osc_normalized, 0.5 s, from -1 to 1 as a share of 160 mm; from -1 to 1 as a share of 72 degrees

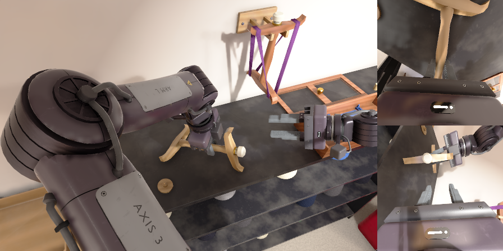R 478 -107 1162, 61 73 -31, 24 21 95, 44. L 528 49 1080, 1 -28 -96, 75 -63 19, 21. Base. Camera 130 251 1661, 64 -21 -74, -33 -94 -2

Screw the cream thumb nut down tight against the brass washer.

[0.000, 0.002, 0.000, 0.000, 0.000, 0.000, 0.20, -0.009, 0.023, -0.033, -0.043, -0.023, 0.000, 1.00, 0.000, 0.000, 0.000]
